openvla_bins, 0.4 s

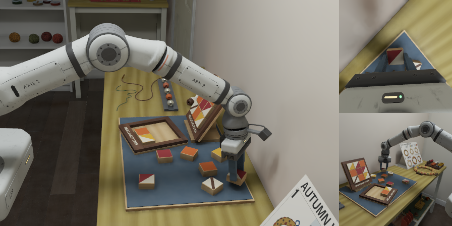R 197 172 1219, 8 91 41, -50 40 -77, 45. Base. Camera 780, 4 -88 -47

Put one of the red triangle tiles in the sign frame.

88 90 153 129 100 114 85 128 128 128
